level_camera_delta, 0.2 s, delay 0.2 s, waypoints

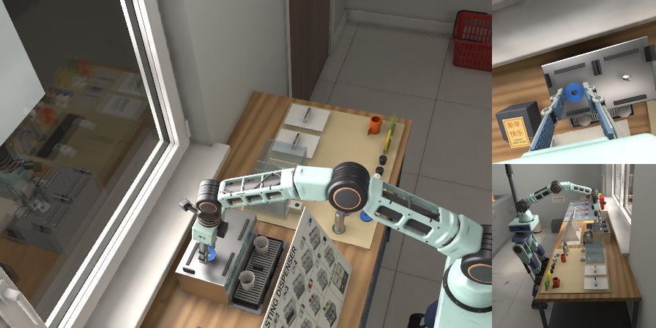R -232 1411 910, -16 98 6, 35 0 94, 42. Base. Camera 1583, -6 75 66, 100 8 0

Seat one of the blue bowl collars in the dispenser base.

R501505500500501500490 B500500500
